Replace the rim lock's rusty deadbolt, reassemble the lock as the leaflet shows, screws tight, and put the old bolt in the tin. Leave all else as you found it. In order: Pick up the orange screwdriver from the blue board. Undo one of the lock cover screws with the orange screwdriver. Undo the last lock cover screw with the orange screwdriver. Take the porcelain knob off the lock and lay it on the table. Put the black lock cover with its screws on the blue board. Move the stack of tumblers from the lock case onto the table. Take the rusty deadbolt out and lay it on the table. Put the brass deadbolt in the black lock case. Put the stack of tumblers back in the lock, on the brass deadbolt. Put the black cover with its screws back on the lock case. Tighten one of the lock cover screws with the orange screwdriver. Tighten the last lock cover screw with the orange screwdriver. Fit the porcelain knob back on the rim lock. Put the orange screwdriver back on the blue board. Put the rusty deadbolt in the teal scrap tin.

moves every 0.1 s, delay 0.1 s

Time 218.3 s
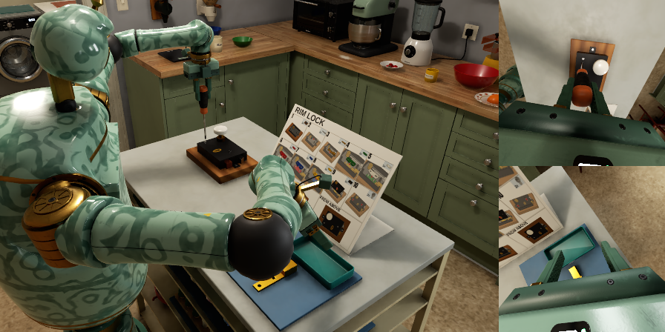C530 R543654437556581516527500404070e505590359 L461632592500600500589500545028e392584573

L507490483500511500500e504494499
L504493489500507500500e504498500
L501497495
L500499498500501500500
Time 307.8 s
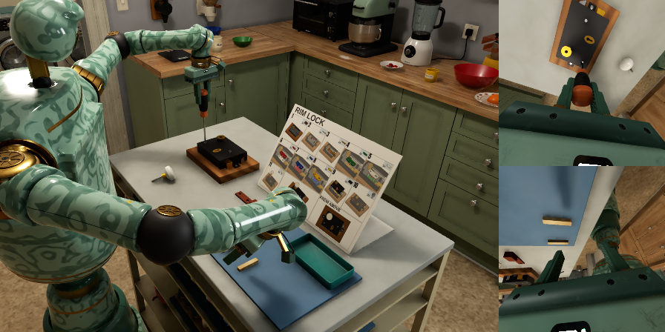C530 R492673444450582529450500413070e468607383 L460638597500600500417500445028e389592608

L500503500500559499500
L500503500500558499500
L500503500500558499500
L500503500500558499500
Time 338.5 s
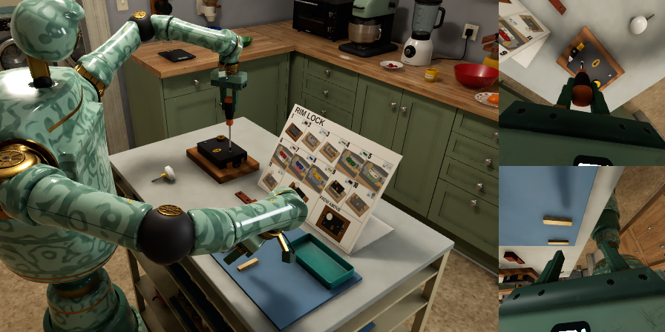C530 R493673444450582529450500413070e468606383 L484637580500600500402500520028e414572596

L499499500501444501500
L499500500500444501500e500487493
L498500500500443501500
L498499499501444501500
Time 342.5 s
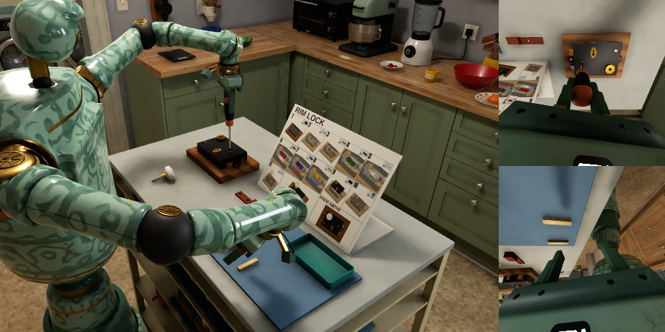C530 R493673444450582529450500413070e468606383 L485638579500600500481500598028e415580599

hold
hold
hold
L499500500500497501500
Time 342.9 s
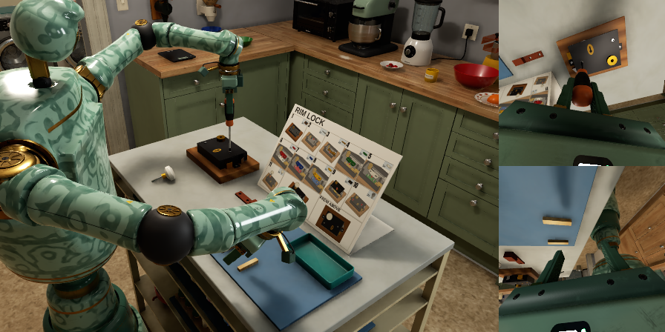C530 R493673444450582529450500413070e468607383 L485638579500600500492500600028e415581599

L500497500500490501500
L499496501500471501500
L499497501500453500500
L499499500501445500500
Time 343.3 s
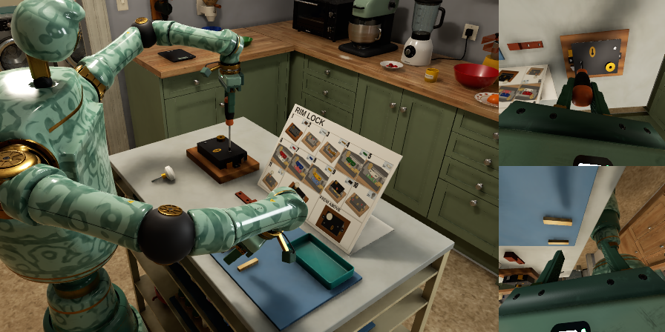C530 R493673444450582529450500413070e468607383 L485637580500600500452500587028e415578598

L499500500501444500500
L499499501501444500500e499491497
L498499501500444501500
L498500500500444501500
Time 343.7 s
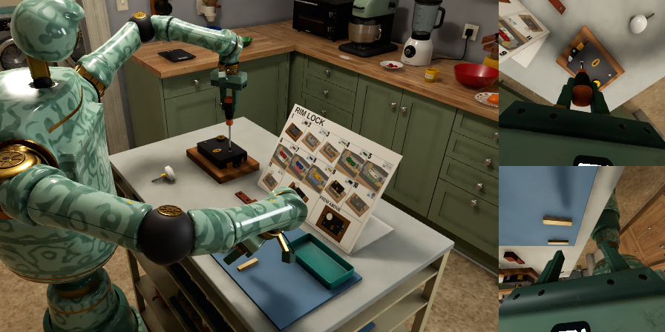C530 R493673444450582529450500413070e468607383 L484637580500600500402500520028e414573597

L498499500501443501500
L498499500501443501500
L498499499501444501500e501487493
L498500499501444501500
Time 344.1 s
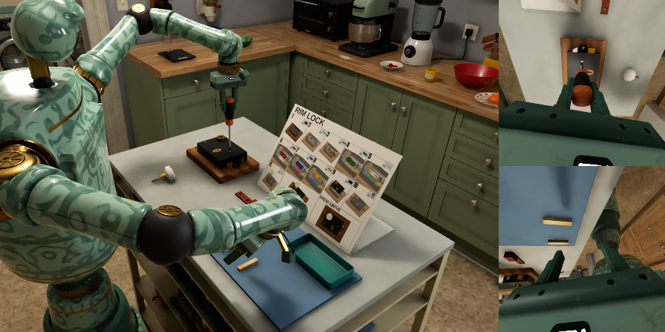C530 R493673444450582529450500413070e468607383 L484637580500600500421500439028e414566594

L498500500500444501500
L498500500500443501500e502487491
L499499499501444502500e502494495
L499499499501444502500e502497497
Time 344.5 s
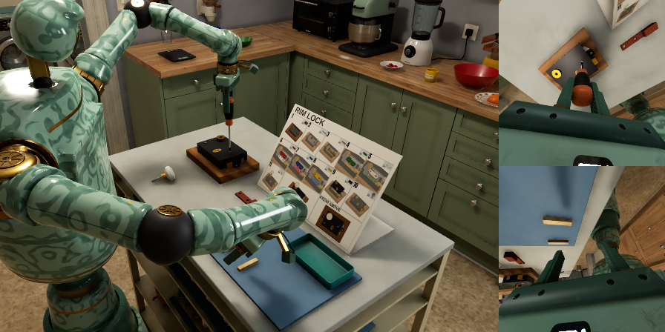C530 R493673444450582529450500413070e468607383 L484637580500600500495500400028e415562591

L499500499501444501500e501498498
L499500499501443501500e500499499
L499500499501443501500e501499499
L499500499500444501500e501499499
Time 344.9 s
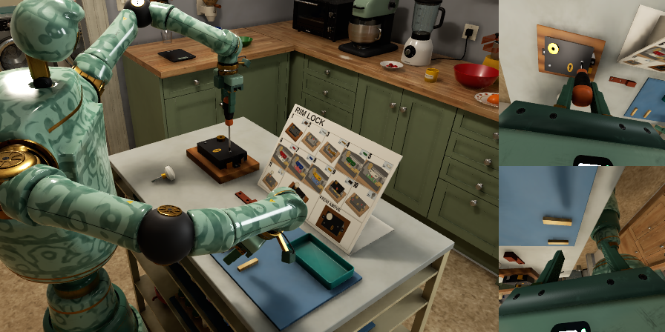C530 R493673444450582529450500413070e468606383 L484637579500600500573500431028e415561590

L500500500500444501500e501501500
L500499500500444501500e501501500
L500500500501447501500e501499499
L499502499501467501500
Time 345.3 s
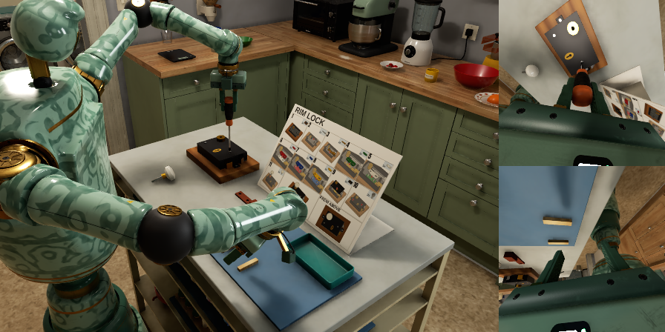C530 R493673444450582529450500413070e468606383 L484637579500600500600500508028e416561590

L499505500500493501500e500507504
L498504500500523501500
L498503501499546501500
L498503501499557501500
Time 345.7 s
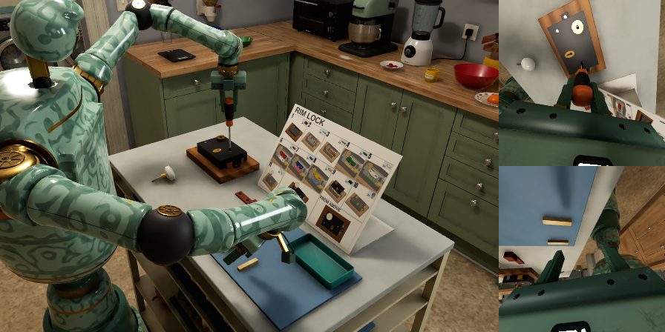C530 R493673444450582529450500413070e468607383 L484638579500600500599500483028e415565592

L497503501499559500500
L497503501499558500500e497520511
L498503501499559501500
L499503502500558501500
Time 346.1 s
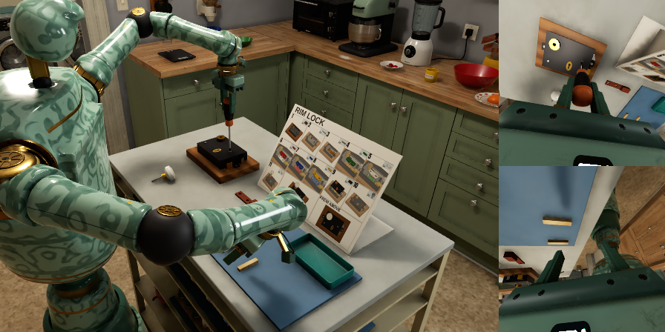C530 R493673444450582529450500413070e468607383 L484638579500600500550500413028e414572596

L498503501500558501500
L498503502500559500500
L499503502500559501500
L500503502500558501500
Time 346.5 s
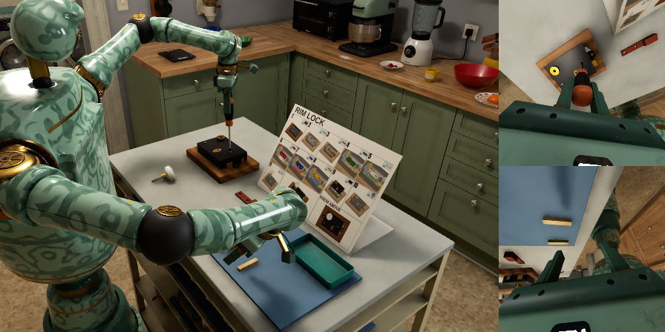C530 R493673444450582529450500413070e468607383 L484638580500600500465500406028e414576598

L500503501500558501500e501514504
L499503501500559500500
L499503501500559500500e499506502
L500503501500559500500e499499500
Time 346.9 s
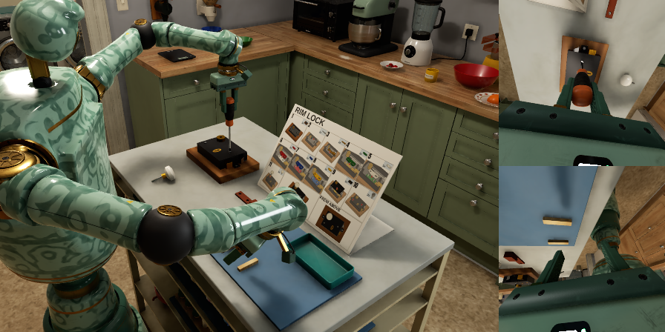C530 R493673444450582529450500413070e468607383 L484638580500600500406500466028e414580599

L500503501500559501500
L501503500500558501500e501499499
L500503500500559500500
L500503500500559500500e500501500
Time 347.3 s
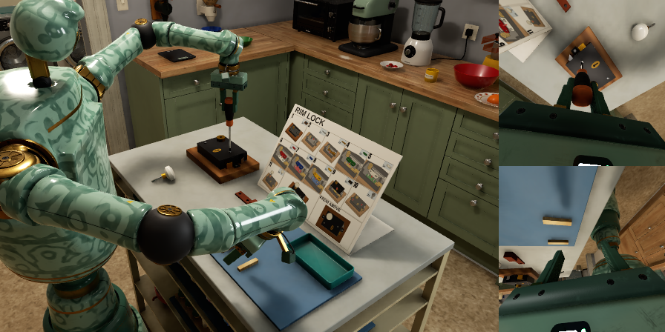C530 R493673444450582529450500413070e468607383 L484638580500600500414500551028e415580599

L500503500500559500500
L499503499500559500500e500500500
L499503499499554500500
L499503500500534500500e500500500
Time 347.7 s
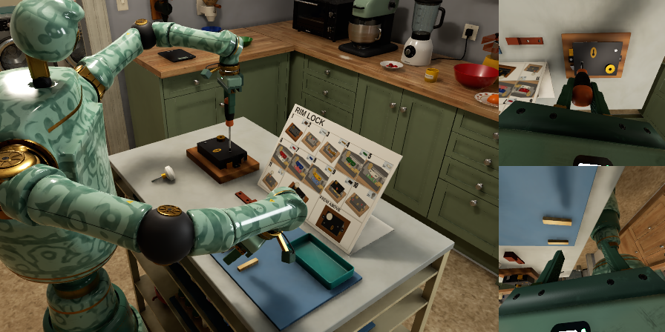C530 R493673444450582529450500413070e468606383 L485638579500600500481500598028e415580599

L499503500500513501500
hold
hold
L500500501500497501500
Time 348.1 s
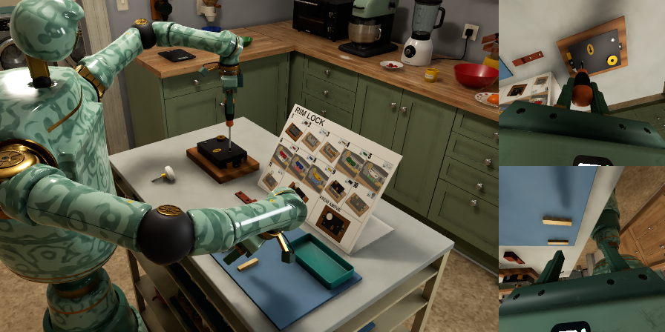C530 R493673444450582529450500413070e468606383 L485638579500600501492499600028e415580599

L500497501500489501500
L500496501500471500500
L499498501501453500500
L499499500501445500500
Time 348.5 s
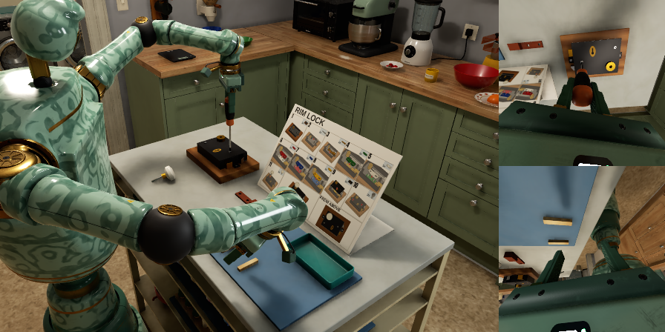C530 R493673444450582529450500413070e468606383 L485637580500600500451500587028e415577598

L499499501501444500500e498490497
L499499501500443500500
L498500501500443500500
L498499500501444501500
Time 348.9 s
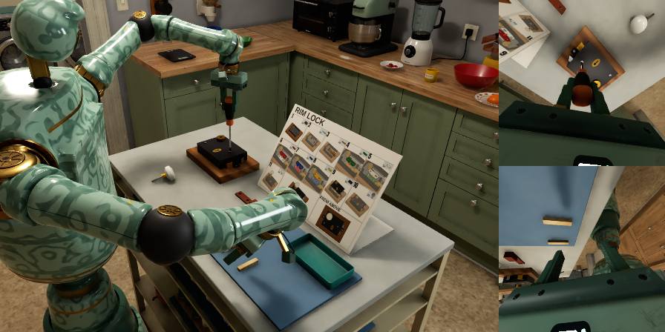C530 R493673444450582529450500413070e468607383 L484637580500600500402500520028e414572596

L498499500501444501500
L499499500501444501500e501487493
L498500500501444501500
L498500500501443500500
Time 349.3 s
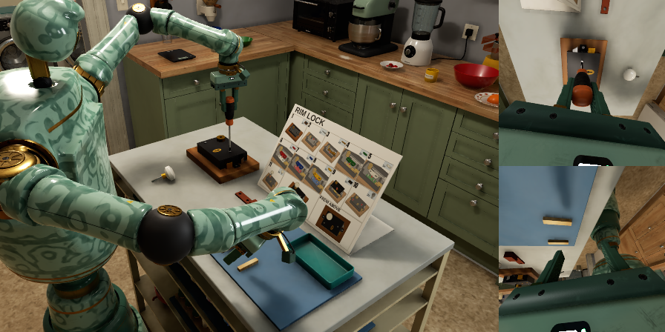C530 R493673444450582529450500413070e468607383 L484637580500600500421500439028e415565593

L498500499501444500500
L498499499501444501500e502489492
L499499499501444501500e501498498
L499500500500444501500e500502501
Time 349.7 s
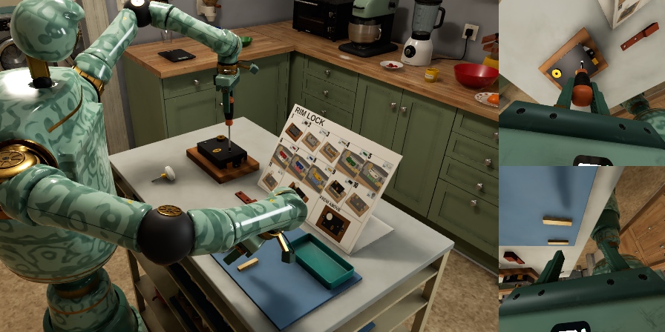C530 R493673444450582529450500413070e468607383 L484637580500600501495501400028e415561590

L499500500500444501500e499502502
L499500499500444501500e500501501
L499500498501443501500e501500499
L499500498501444501500e501499498
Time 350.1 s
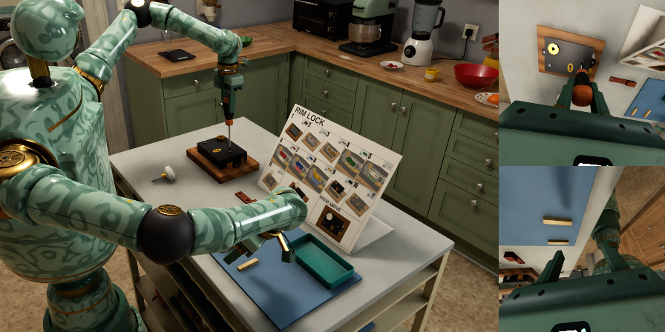C530 R493673444450582529450500413070e468607383 L484637579500600500573500431028e415561590

L500500499500444501500e502498498
L500500499500444501500e501501500
L500500500500447501500e501501500
L500502500500468500500
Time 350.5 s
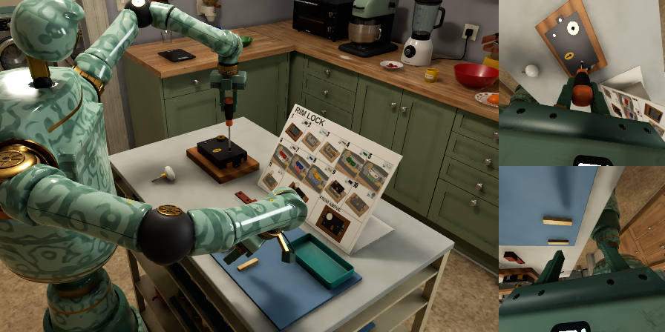C530 R493673444450582529450500413070e468607383 L484637579500600500600500508028e416561590

L499504500500493500500
L498503499500522500500
L498503500500546501500
L498503501499557501500e498521513
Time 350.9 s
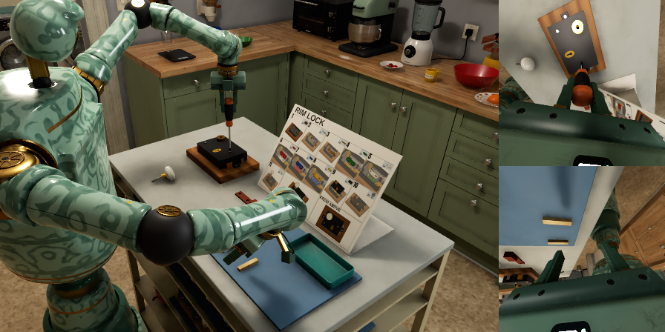C530 R493673444450582529450500413070e468607383 L484638579500600501599500483028e415564591

L498503502499558501500
L497503502499559500500
L498503502499559500500
L498503502500559501500
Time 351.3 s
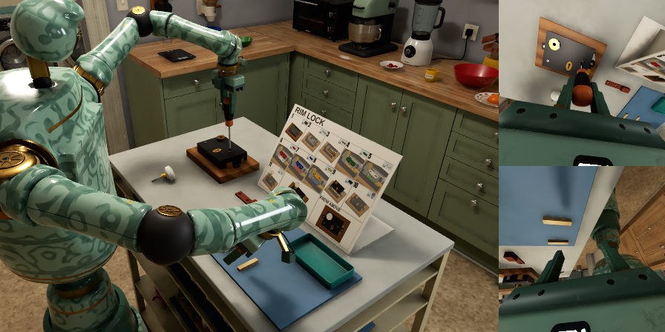C530 R493673444450582529450500413070e468607383 L484638579501600500550500413028e414571596

L499503502500558501500
L499503502500558500500
L499503502500559500500
L500503502500559500500e501515505
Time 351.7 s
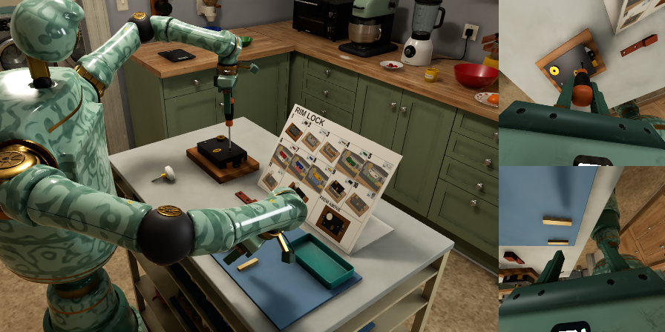C530 R493673444450582529450500413070e468607383 L484638580500600500466500406028e414576598

L500503502500559500500
L500503502500559500500
L500503501501558500500
L501503501501558499500
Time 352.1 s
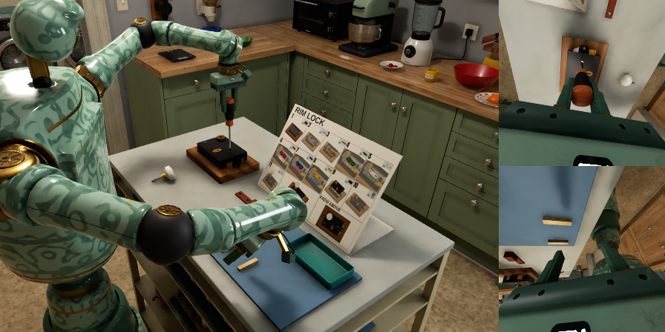C530 R493673444450582529450500413070e468607383 L484638580500600500406500466028e414580599

L501503501500559500500e500501500
L501503501500559500500
L501503500500559499500e500500500
L500503500500559499500e499499500
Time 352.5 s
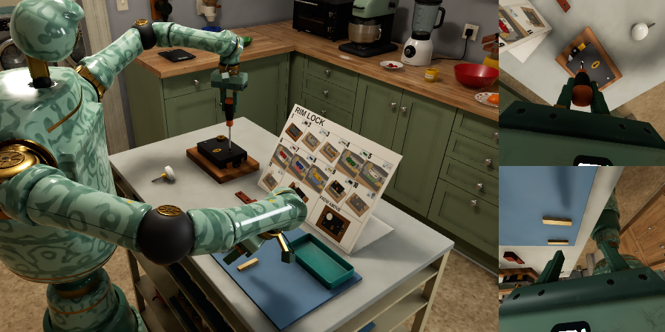C530 R493673444450582529450500413070e468606383 L485638580500600500414500551028e415580599

L500503499500558499500
L500503499500558499500e500500500
L500503499500555500500
L500503500500535500500
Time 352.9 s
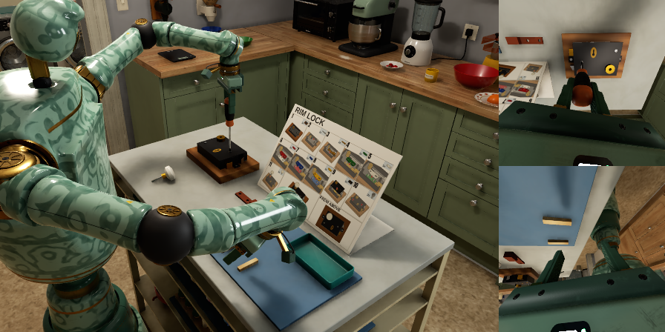C530 R493673444451582529450500413070e468607383 L485638579500600501482499598028e415580599

hold
hold
hold
L499500500500497500500
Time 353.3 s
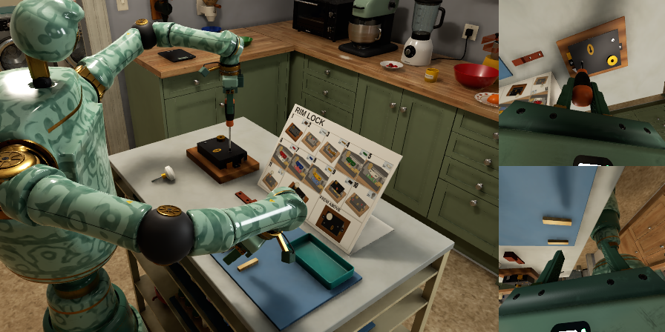C530 R493673444450582529450500413070e468607383 L485638579500600500492500600028e415580599

L499497500500490500500
L500496500500472500500
L499498500500453500500
L499499501500445500500
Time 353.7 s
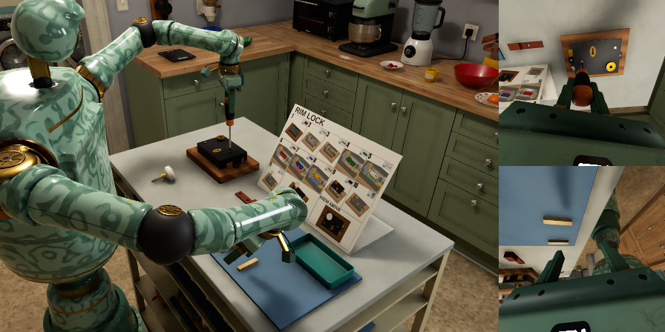C530 R493673444450582529450500413070e468607383 L485638579500600500452500588028e415577598

L499499501501443500500e500491497
L499499501501443501500
L498500501500444501500
L498499501500444500500
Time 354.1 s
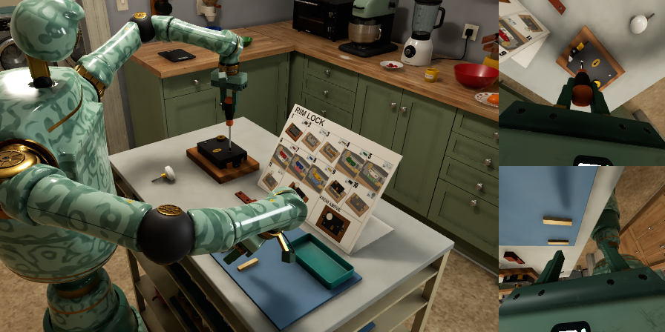C530 R493673444450582529450500413070e468607383 L484638580500600500402500519028e415573597

L498499500501444500500
L498499500501444501500e501487493
L499499500500444501500
L499500499500443501500
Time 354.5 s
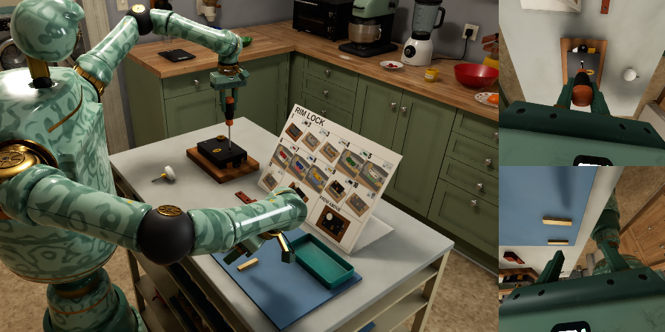C530 R493673444450582529450500413070e468607383 L484638580500600500421500439028e415567594

L498499499501443501500
L498499499501444501500e501488492
L498499499501444501500e500496498
L499500499501444501500e500499499
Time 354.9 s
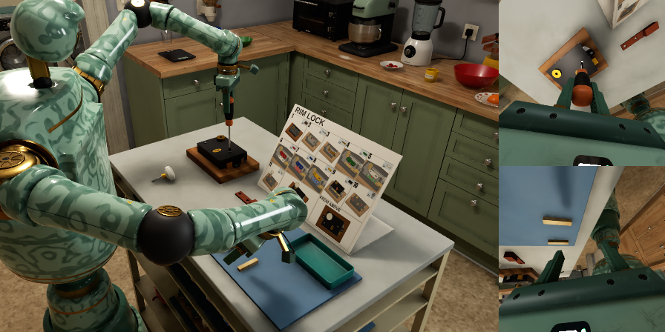C530 R493673444450582529450500413070e468607383 L484637580500600500495500400028e415561590

L499500499500444501500e499498499
L499500499500444501500e500498499
L499500499501443501500e500501501
L500500499501443501500e500502501
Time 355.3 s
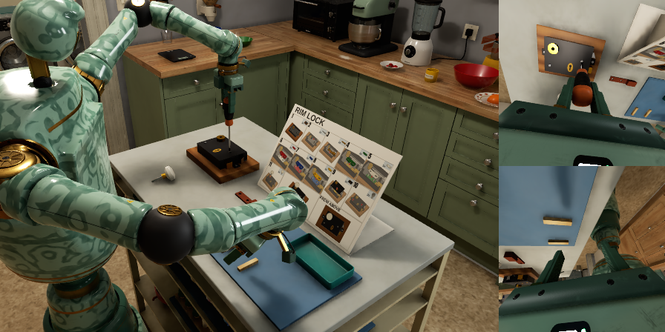C530 R493673444450582529450500413070e468606383 L484637579500600500573500431028e415561590

L500500499500444501500e500501500
L500500499500443501500e501500499
L500500500501447501500e500502501
L500502500500468500500
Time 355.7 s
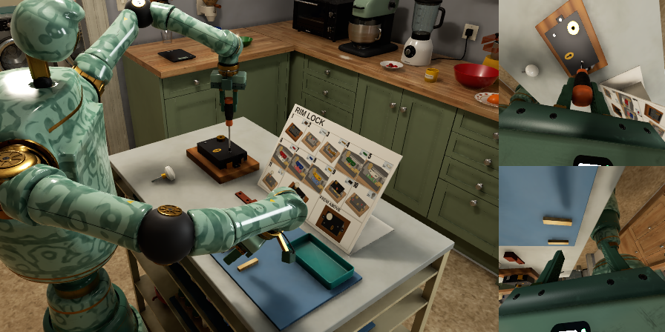C530 R493673444450582529450500413070e468607383 L484637579500600500600500508028e416562590

L499505500500493500500
L498504499500523500500
L498503500500546500500
L498503501499556501500e497521513
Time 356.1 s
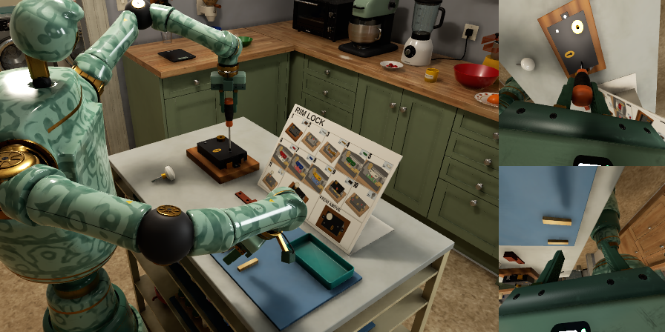C530 R493673443450582529450500413070e468607383 L484638579501600501599500483028e415564592

L498503502499559501500
L498503502499559500500
L498503501499558500500
L498503502500558500500
